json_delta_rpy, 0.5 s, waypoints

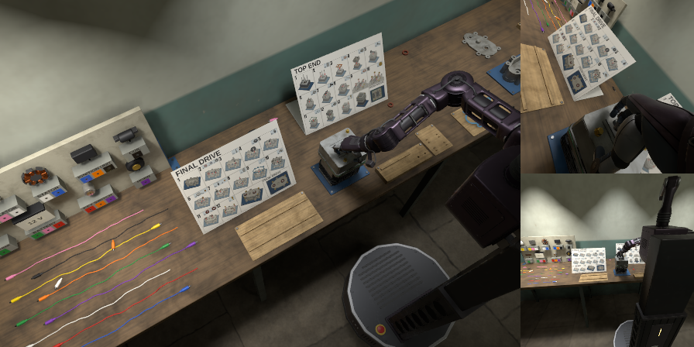R 451 136 209, 1 0 -100, 87 50 1, 33, tips 13 8 92, 13 71 92, 6 37 62, -8 34 55, -18 32 50. Base. Camera -43 695 1407, 44 -19 -88, -49 -87 -5

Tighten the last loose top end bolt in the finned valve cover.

{"arm": {"position": {"x": -65.3, "y": -55.1, "z": 60.0}, "rotation": {"roll": -0.1, "pitch": 0.4, "yaw": 13.0}, "thumb": {"thumb_x": 0.0, "thumb_y": -0.2, "thumb_z": 0.7}, "index": {"index_x": 0.0, "index_y": 0.4, "index_z": 0.0}, "middle": {"middle_x": 0.0, "middle_y": 0.0, "middle_z": -0.7}, "ring": {"ring_x": 0.0, "ring_y": 0.1, "ring_z": 0.7}, "little": {"little_x": 0.3, "little_y": 0.1, "little_z": -1.1}}, "base": {"forward": 0.3, "left": 0.0, "turn_left": 0.0}}
